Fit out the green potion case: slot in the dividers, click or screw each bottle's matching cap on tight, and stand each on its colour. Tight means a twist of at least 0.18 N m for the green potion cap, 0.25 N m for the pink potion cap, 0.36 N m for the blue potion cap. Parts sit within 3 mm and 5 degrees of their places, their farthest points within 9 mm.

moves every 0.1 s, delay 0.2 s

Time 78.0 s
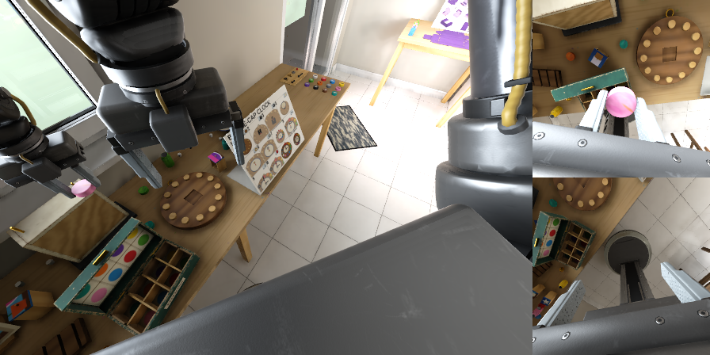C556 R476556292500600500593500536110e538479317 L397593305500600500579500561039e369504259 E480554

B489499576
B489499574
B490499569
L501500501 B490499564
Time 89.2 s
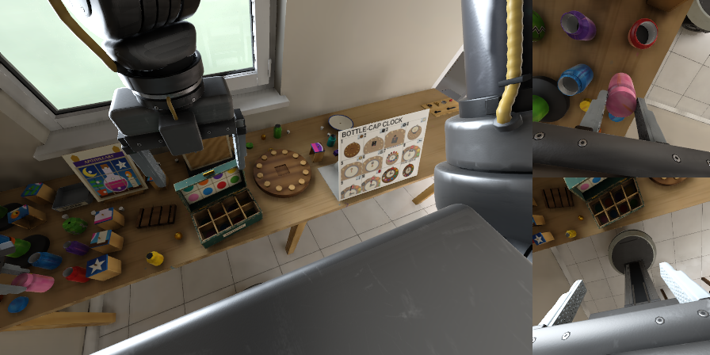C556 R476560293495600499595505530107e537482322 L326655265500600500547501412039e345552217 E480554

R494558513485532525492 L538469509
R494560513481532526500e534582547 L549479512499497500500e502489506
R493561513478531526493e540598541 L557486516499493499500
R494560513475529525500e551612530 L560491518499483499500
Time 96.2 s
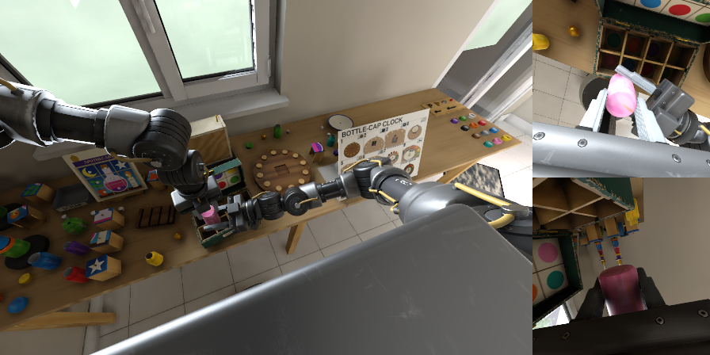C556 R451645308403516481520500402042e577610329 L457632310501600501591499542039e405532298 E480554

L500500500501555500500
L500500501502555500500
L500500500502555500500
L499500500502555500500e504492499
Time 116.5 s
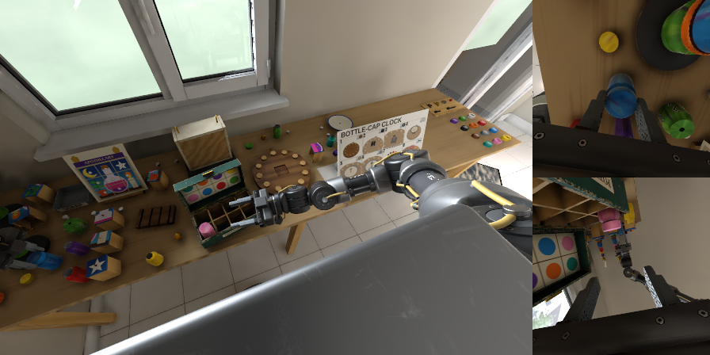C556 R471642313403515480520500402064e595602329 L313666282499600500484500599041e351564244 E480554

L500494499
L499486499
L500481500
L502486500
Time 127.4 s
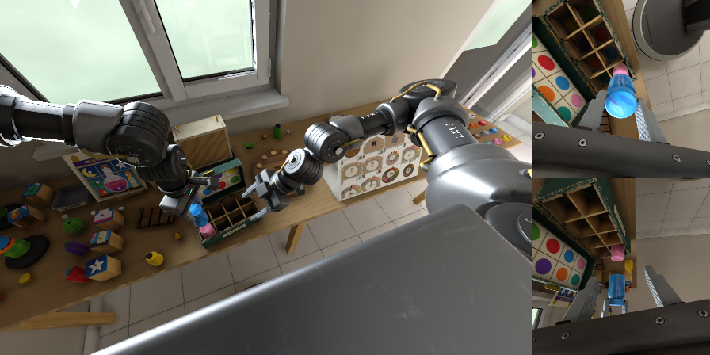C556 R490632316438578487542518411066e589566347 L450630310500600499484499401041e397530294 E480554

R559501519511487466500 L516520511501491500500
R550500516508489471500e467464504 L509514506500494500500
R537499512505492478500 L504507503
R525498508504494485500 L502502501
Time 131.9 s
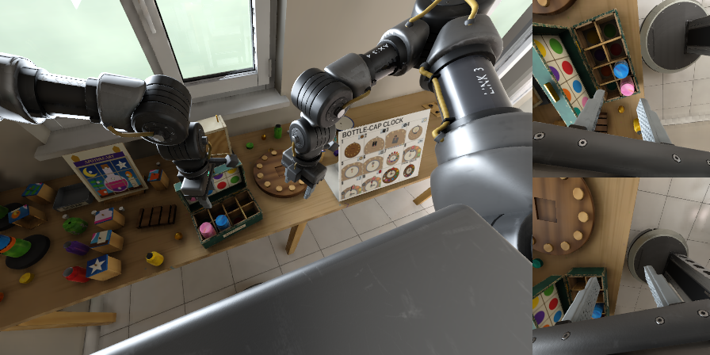C555 R523622327499600500569501427066e573529351 L459620317500600501499501400048e407525298 E480554

B550502544
L497501501 B545502537
B533501527
B517500514
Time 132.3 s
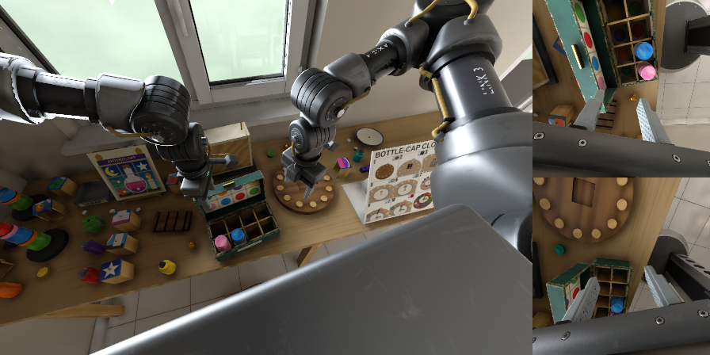C556 R523623326499600499569500427066e574528349 L459620316500600500499500400048e408524295 E480554

R505498494 L505497494
hold
hold
hold
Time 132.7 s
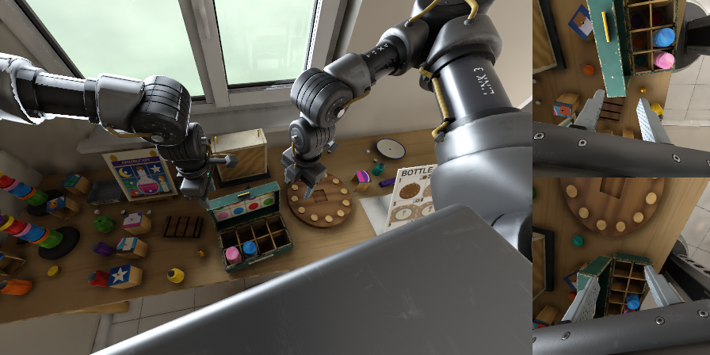C556 R524623326499600499569500427066e575528348 L460620315501600500499500400048e408524295 E480554

hold
hold
hold
hold
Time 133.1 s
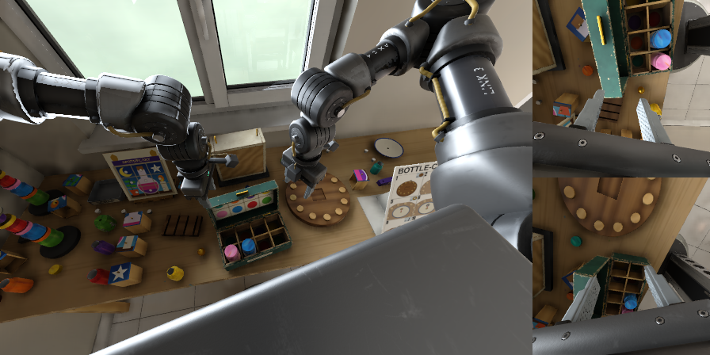C556 R523623327499600500569500427066e574528350 L460620316500600500499500400048e408524297 E480554

L499501506500497500500
L495505517500494500500
L491510529500490500500
L490513537500486500503
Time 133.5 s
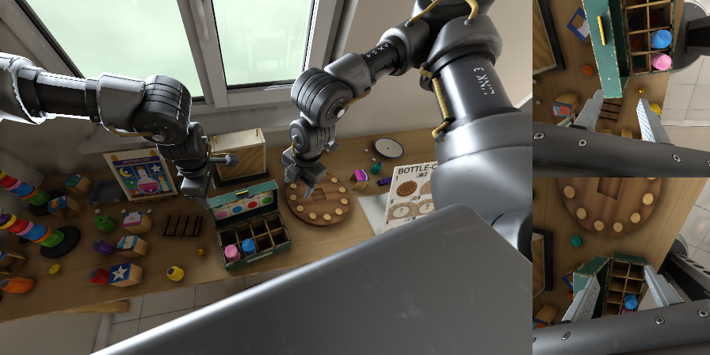C556 R523622327499600500569501427066e573528351 L459620317500600500500500400048e407525298 E480554

L489521542500481500500
L488530542500478500504
L489542536501476500500
L490550528501476500500
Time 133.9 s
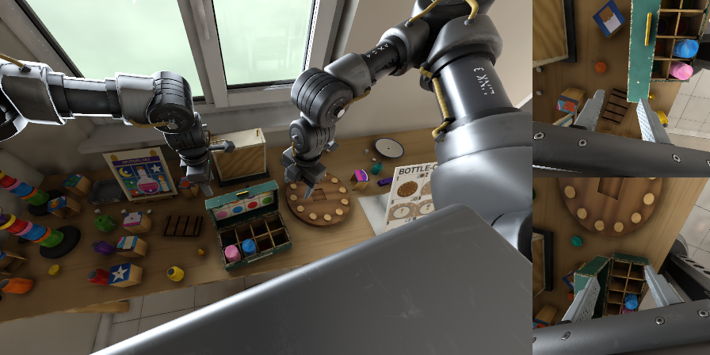C556 R523623327499600500569500427066e574528350 L455626330500600500519500402050e410530299 E480554

L493556518501476501500
L494556510501476501500
L498551504501478500500
L499543501501482500500
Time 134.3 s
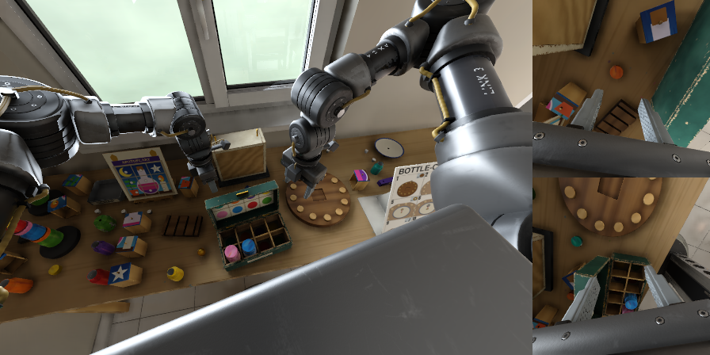C556 R523623327499600500569500427066e574528350 L451644342500600499550499413052e414547302 E480554

L499532499501487500500
L500521499501492500500
L500510500500496500500
hold
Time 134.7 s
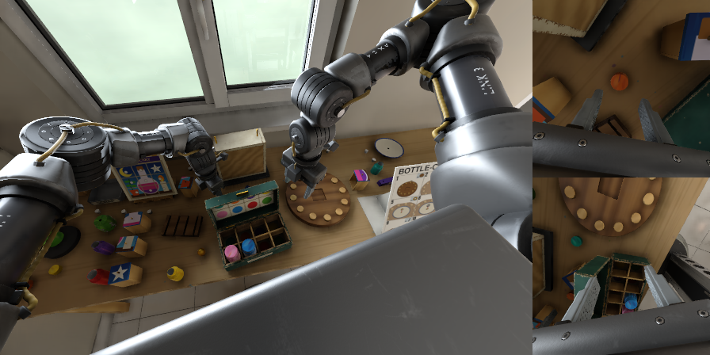C556 R523622327499600500569500427066e574528350 L450662343500600500570500429052e417562302 E480554

hold
L500500499
hold
hold
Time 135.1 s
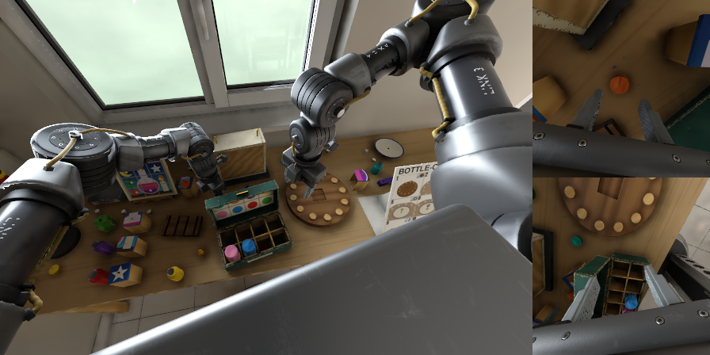C556 R523623327499600500569500427066e574528350 L450665343500600500573500432052e418564302 E480554

L499507500
L499515501
L499523502500499500500
L499528503
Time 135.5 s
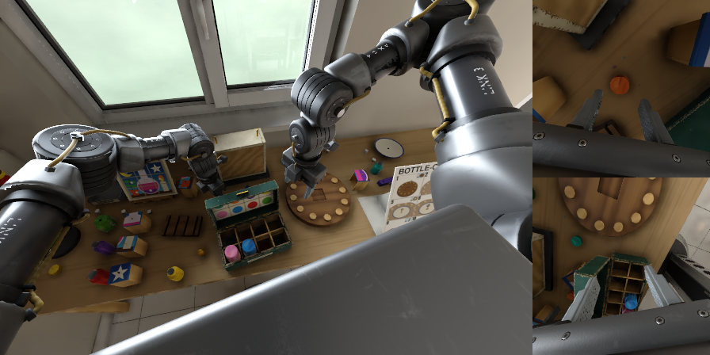C556 R523622327499600500569500427066e574528350 L450667343500600500573500432052e418564302 E480554

L499529501
L500525500
L500517500
L501511500
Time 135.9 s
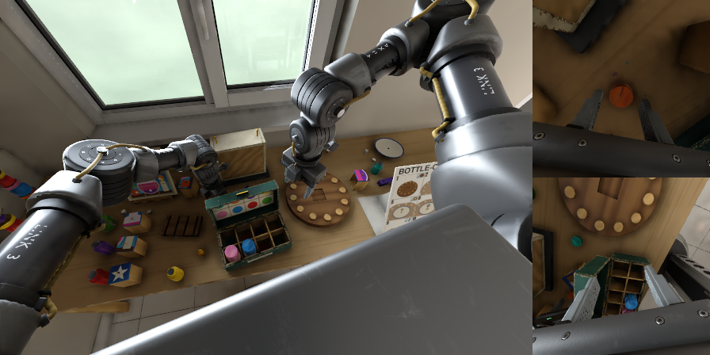C556 R523623327499600500569500427066e574528350 L450678344500600500574500432052e422572301 E480554

L500505500
hold
hold
L500499500500500500460
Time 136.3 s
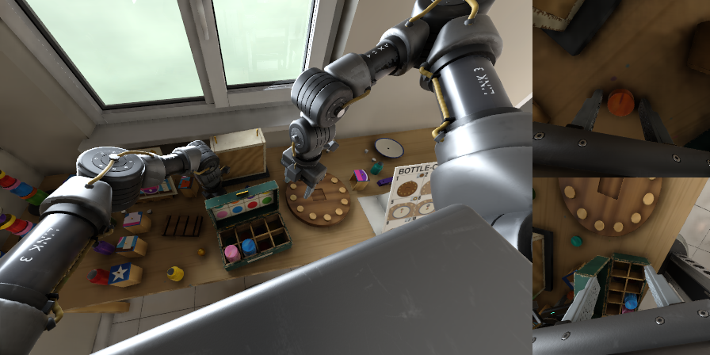C556 R523622327499600500569500427066e574528350 L450682344500600500573500432052e425576301 E480554

L500499500500500500460
L500500500500500500460
L500500500500500500460
L500500500500500500465
hold
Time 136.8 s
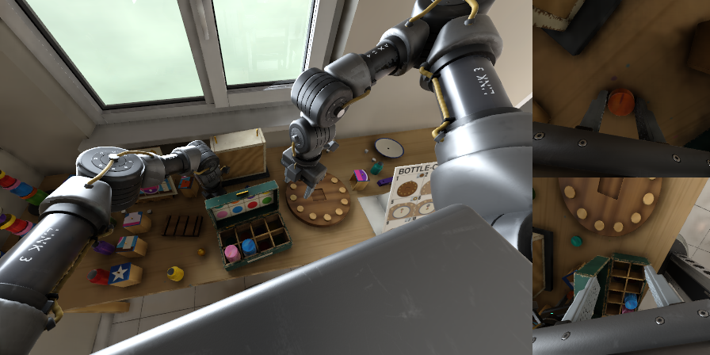C556 R523623327499600500569500427066e574528350 L450682344500600500573500432035e425576301 E480554

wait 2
L500490500
L500479499
L499463500
L499452499500497500500
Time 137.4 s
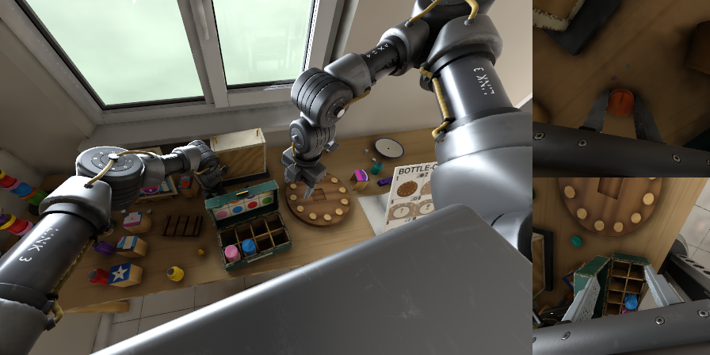C556 R523623327499600500569500427066e574528350 L450681344500600500573500432035e424576301 E480554

L495442498500490500500
L490437496500483500500
L482437493500479500500
L473441488499477500500e465456490
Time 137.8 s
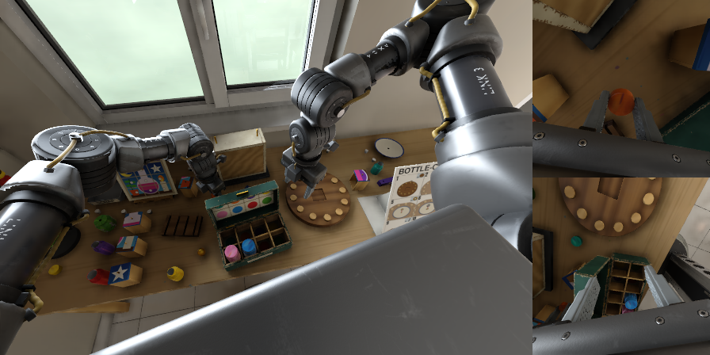C556 R523623327499600500569500427066e574528350 L449663344500600501577501436035e416563302 E480554

L462450482499476499500e458456484
L453459477499476499500e454461478
L447468473499476500500e451466472
L444474472499476500500e451474468
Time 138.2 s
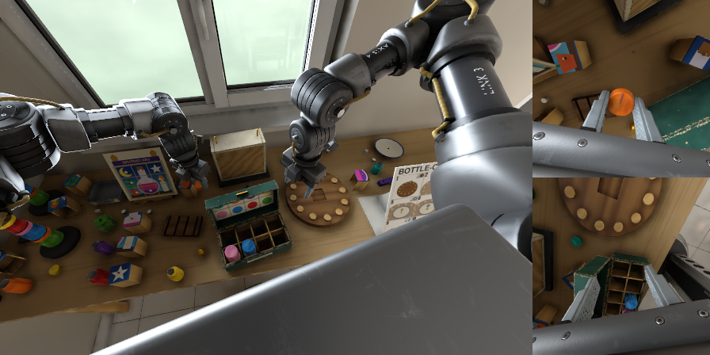C556 R523623327499600500569500427066e574529350 L439639339500600501593501463035e401546298 E480554

L443479471499476500500e452483465
L442483470499476500500e452490461
L441486470500476500500e456488458
L441488470500477500500e462484457
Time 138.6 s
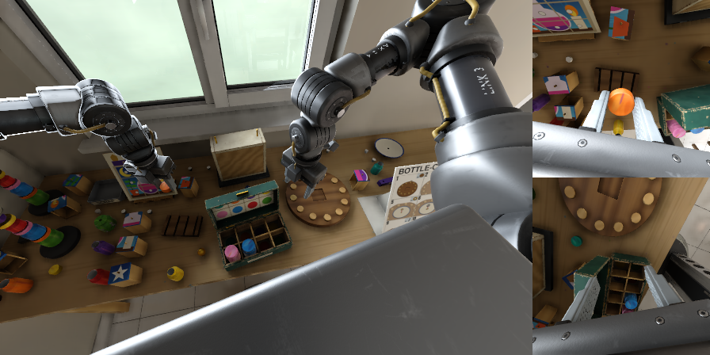C556 R523623327499600500569500427066e574528350 L418628328500600501600500495035e382535285 E480554

L440489469499477500500e464487455
L442490470499477500500e467494455
L441493469500476500500e469498453
L441494470500477500500
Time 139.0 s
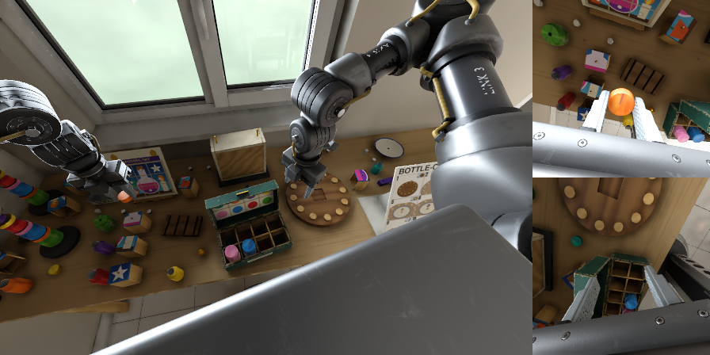C556 R523622327499600500569500427066e574528350 L394622315500600501596500528035e365530267 E480554

L440495469500477500500
L441497469500477500500
L442499470500477501500
L441500470499477501500
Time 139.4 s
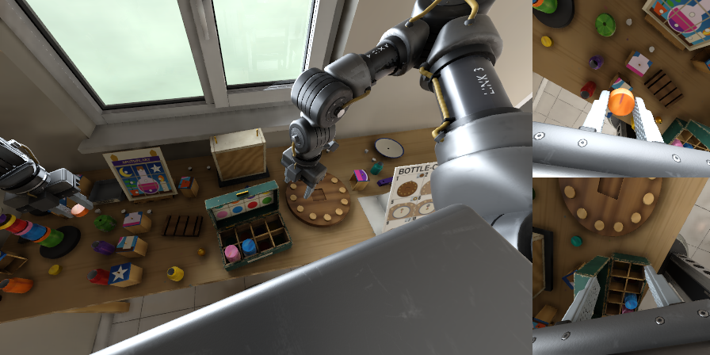C556 R523623327499600500569500427066e574528350 L370620302501600501582499557035e354530247 E480554

L441501469499478501500
L441504469500479500500e492505471
L442507469500485500500
L442510469500492501500
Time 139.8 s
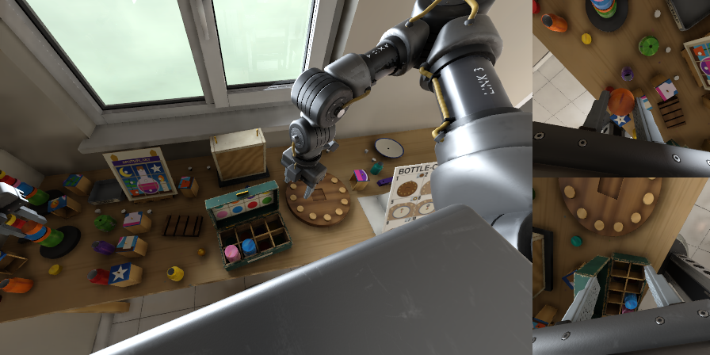C556 R523623327499600500569500427066e574528350 L347620290500600500559500580035e348533231 E480554

L443515470500497501500
L445522472
L450532473
L456541476
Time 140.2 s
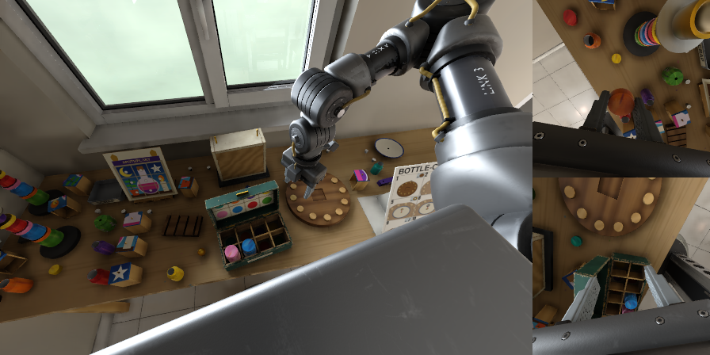C556 R523622327499600500569500427066e574528350 L321625275501600500547499588035e346538223 E480554

L467545482e499531510
L476543487e500532512
L486534492e503527508
L492524496
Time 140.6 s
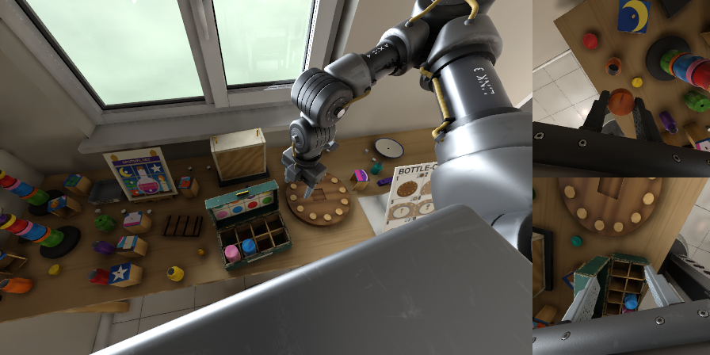C556 R523622327499600500569500427066e574528350 L306639266501600500547499588035e346546225 E480554

L497512499
L500504500
L501500500
hold
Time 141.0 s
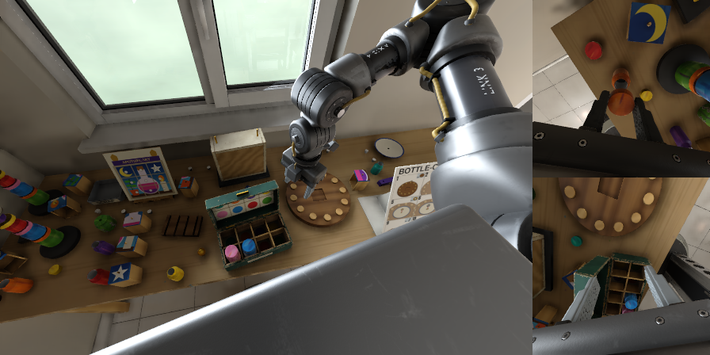C556 R523622327499600500569500427066e574528350 L302649264500600500547500588035e346554229 E480554

hold
L499508501502500504500
L499517501504500509500
L500524499506500512500
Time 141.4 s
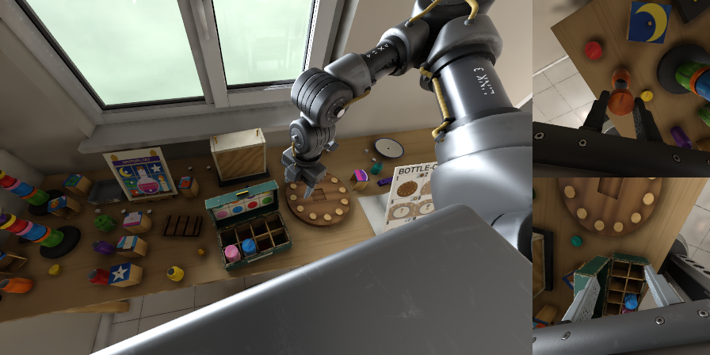C556 R523622327499600500569500427066e574528350 L302649264500600500547500588035e346554228 E480554

L501526499508500513500
L503522498507500510500
L505516498505500507500
L504510499
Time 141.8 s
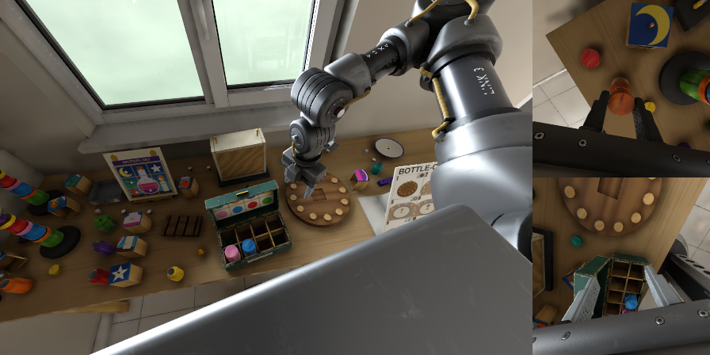C556 R523622327499600500569500427066e574528350 L302659264484598508547501588035e345558216 E480554

L502506500
L501504500
L500503500
L498502501499500499500
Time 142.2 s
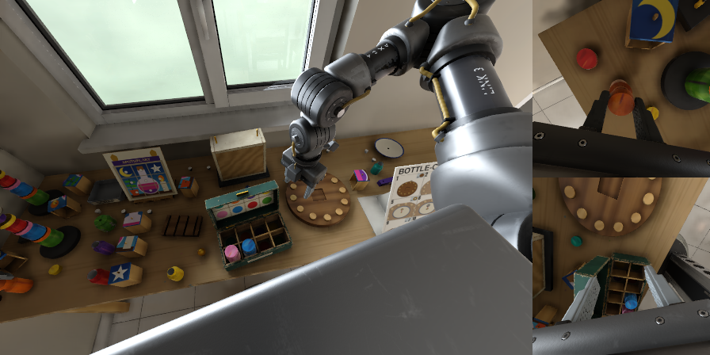C556 R523622327499600500569500427066e574528350 L303663263479597511547500588035e345559214 E480554

L497501501499500498500
L497501502497500496500
L497501501496500494500
L499501501495500491500
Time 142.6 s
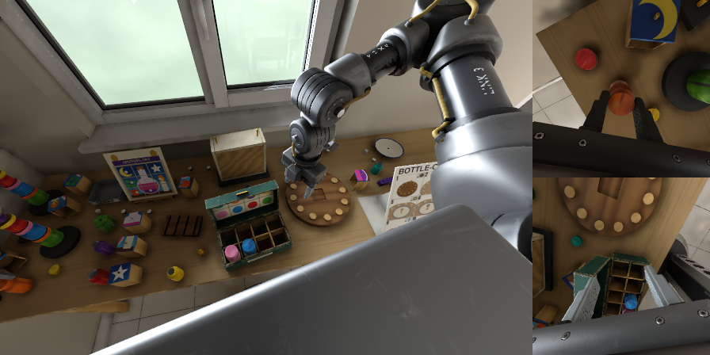C556 R523622327499600500569500427066e574528350 L302664264481598510547500588035e345560216 E480554

L500502500494500489500
L500502500494500490500
L501502500495500492500
L502501500
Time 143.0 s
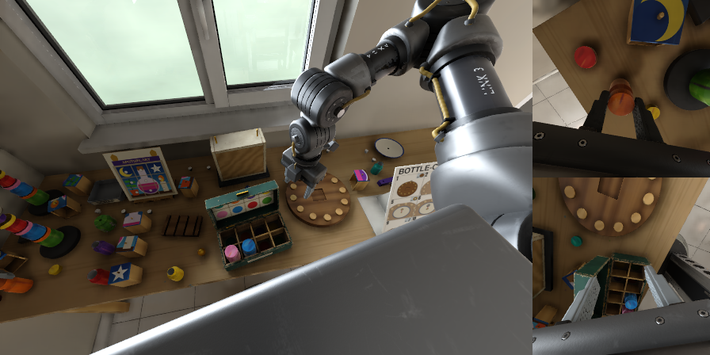C556 R523622327499600500569500427066e574528350 L302665264492600504547500588035e347562226 E480554

L502501499
L501502499
L501504499
L500505500
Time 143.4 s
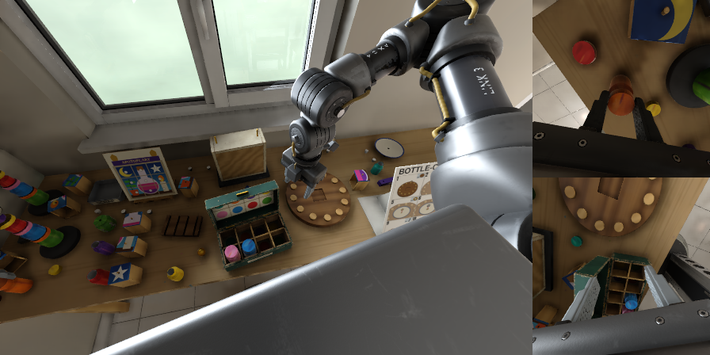C556 R523623327499600500569500427066e574528350 L302665263500600500547500588035e349565233 E480554

L500504500
hold
L500502500
hold
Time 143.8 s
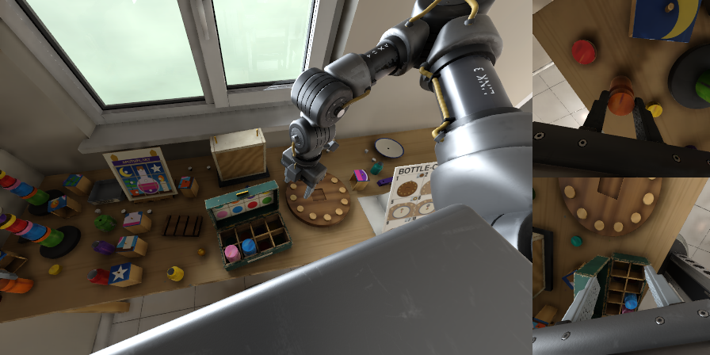C556 R523623327499600500569500427066e574528350 L302667263500600500547500588035e349566234 E480554

hold
L500505500
L500509500
L500512500
L500514500
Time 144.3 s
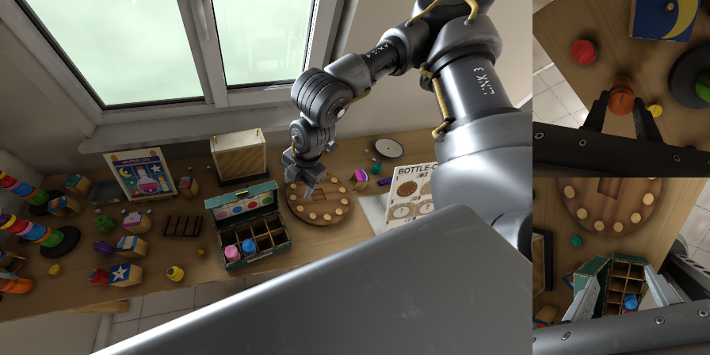C556 R523623327499600500569500427066e573528350 L302667264499600500547500588035e348566234 E480554

L500514500
hold
L500513500
hold
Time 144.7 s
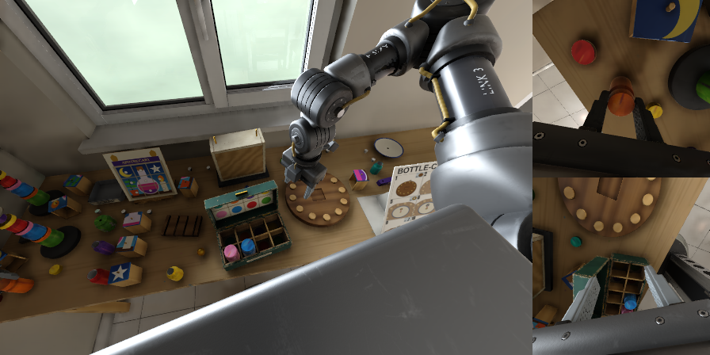C556 R523623327499600500569501427066e573529350 L301667264499600501547500588035e348567235 E480554

hold
L500507500
L500502500
L500495500
L500487500
L501482500
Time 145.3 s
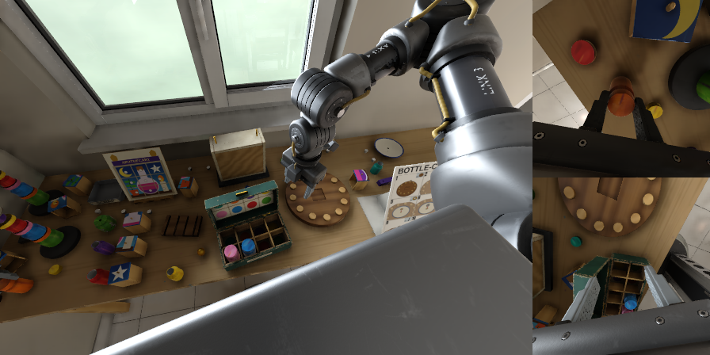C556 R523623327499600500569500427066e574528350 L302667264499600500547500588034e349566234 E480554

L502484499
L501491499
hold
hold
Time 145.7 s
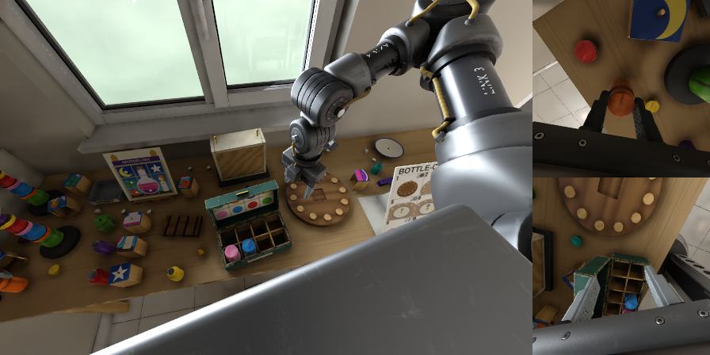C556 R523622327499600500569500427066e574528350 L302662263499600500547500588034e347562232 E480554

hold
hold
hold
hold
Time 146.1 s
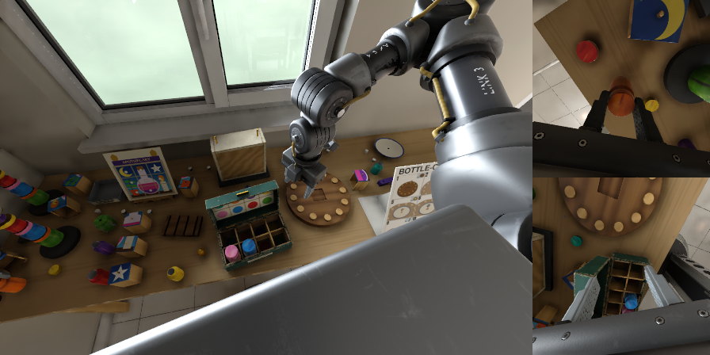C556 R523622327499600500569500427066e574528350 L302661263500600500547500588034e348562231 E480554

hold
R507503502 L499491500
R515505505 L501481500
R523507507 L508472501500504500500
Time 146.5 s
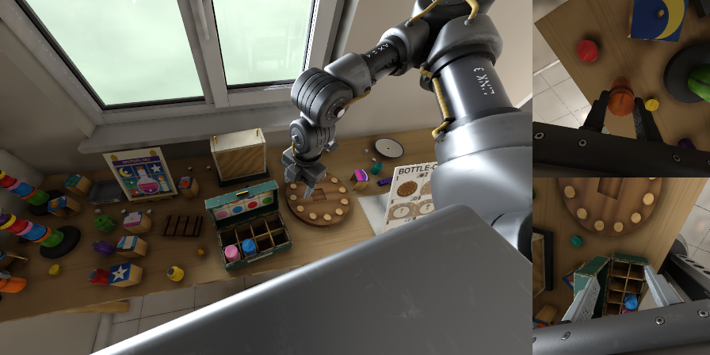C556 R523622327499600500569500427066e574528350 L302661263499600500547500588034e348562231 E480554

R526508508 L518470502500510500500
R527508509 L532473504500520499500
R527508509 L545479506499527499500
R527508510501500499500 L555483508499533499500
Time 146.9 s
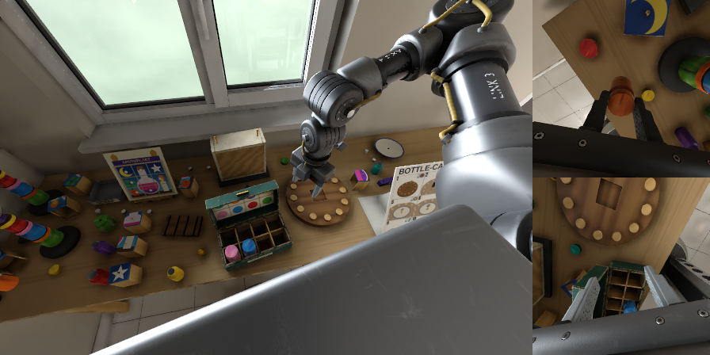C556 R531625330499600499569500427066e583531349 L305652264499600500552500585034e346555226 E480554

R527509510 L561484509500536499500e499485483
R526509509 L563486510500537499500
R526509509 L565488510500538499500
R522507508 L565491511500538499500
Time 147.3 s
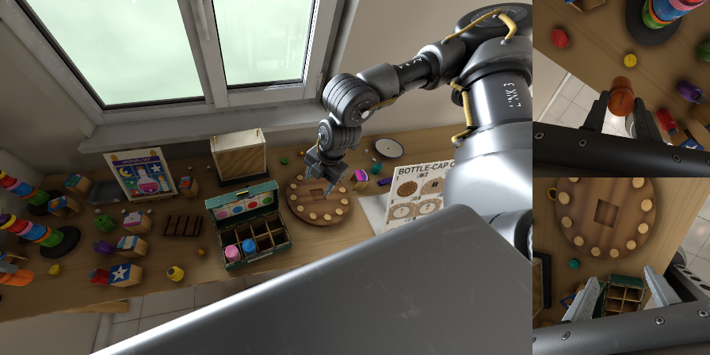C556 R542628334500600500569500428066e596535346 L326644267500600500583500555034e345548216 E480554

R517505506 L565492512500537499500
Re508499495 L564493512499537499500e502492525
R503501501 L564494513499537499500e505490533
L564495513499537498500
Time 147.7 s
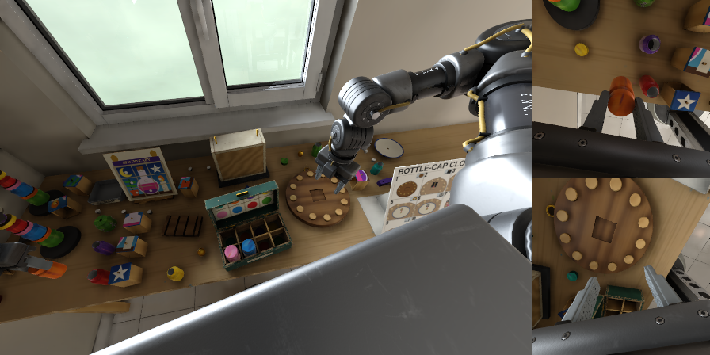C556 R550632337500600500569500428066e605539341 L351640272499600500600500507034e345546218 E480554

L565496513500537498500
L565496514500538499500
L565496514500538499500e519493555
L564496514500537499500
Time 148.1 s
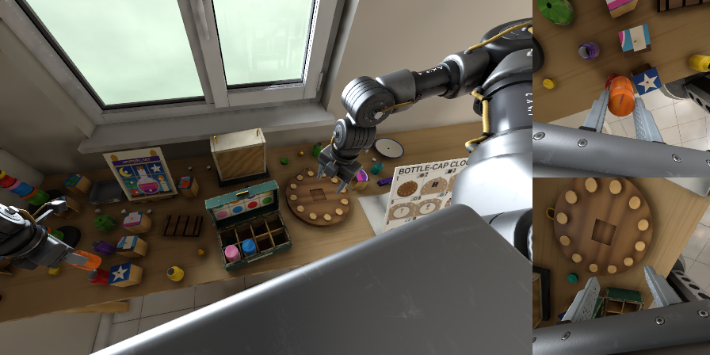C556 R551632337500600500569500427066e606538341 L380637279500600500587500450034e349542238 E480554

L564496515500537499500
L563497515500537499500
L563497515500537499500e542496559
L563497515500536499500e546495556
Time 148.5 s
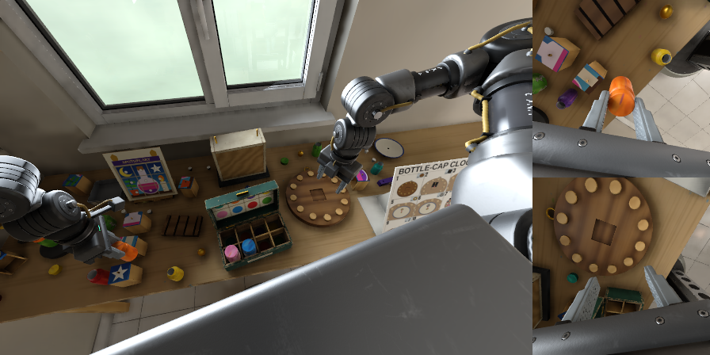C556 R551632337500600500569500427066e606538341 L406636285500600499549499413034e360540262 E480554

L564497516500537499500e551497553
L564498516500537499500e554500548
L564499517500537499500e556502543
L562501518500535499500e557502537
